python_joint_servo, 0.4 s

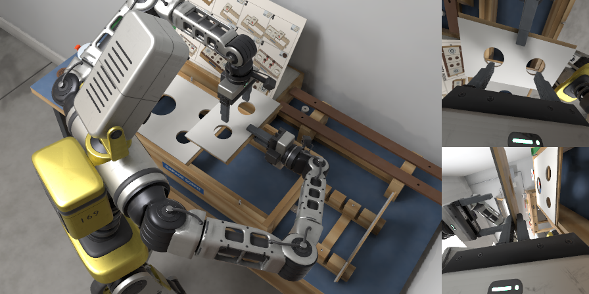R joints 72 45 -88 86 -7 67 -12, 424 -45 1085, -31 95 0, 0 0 -100, 9. L joints 119 15 -99 92 -63 89 2, 406 10 1144, 0 0 -100, -95 -32 0, 84. Torso joints 459. Base. Camera -160 -691 2208, 35 47 -81, 83 -56 3
right.servo_j([1.265, 0.777, -1.532, 1.494, -0.123, 1.164, -0.203])
right.gripper.move(0.009)
left.servo_j([2.072, 0.267, -1.725, 1.599, -1.091, 1.549, 0.041])
left.gripper.move(0.084)
torso.move(0.459)
base.move(0.000, 0.000, 0.000)

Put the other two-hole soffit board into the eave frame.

right.servo_j([1.263, 0.776, -1.530, 1.493, -0.120, 1.165, -0.205])
right.gripper.move(0.000)
left.servo_j([2.026, 0.274, -1.749, 1.635, -1.131, 1.498, 0.049])
